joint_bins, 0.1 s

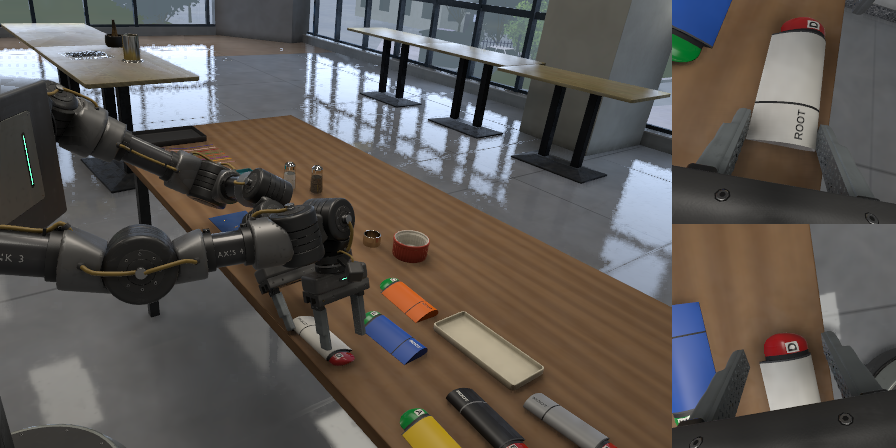R joints 71 -17 -22 31 -32 -97 -76, 717 -26 59, 22 -26 -94, -74 -67 1, 66. L joints 54 25 -50 93 -60 -31 -104, 639 69 16, 48 -53 -70, -74 -67 0, 59. Torso joints 641. Camera 712 -775 647, -3 89 -45, 100 7 7

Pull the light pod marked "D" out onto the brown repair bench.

128 128 128 127 128 128 128 153 128 128 128 128 128 128 128 109 128
